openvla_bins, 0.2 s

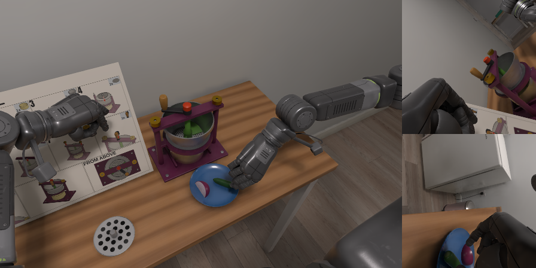R 96 113 711, -47 42 77, -40 68 -62, 19, tips 15 23 124, 15 71 126, 6 43 74, -10 40 66, -21 39 60. L -228 -15 629, 16 23 96, -69 72 -6, 0, tips 21 -44 80, 18 -48 125, 7 -44 75, -10 -40 66, -22 -39 60. Base. Camera 666, 2 -67 -75

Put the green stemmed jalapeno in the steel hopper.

127 129 129 128 128 128 50 128 128 128 128 128 128 128 128 128 128 128 128 128 128 128 128 128 128 128 128 128 0 128 128 128 128 128 128 128 128 128 128 128 128 128 128 128 128 128 128
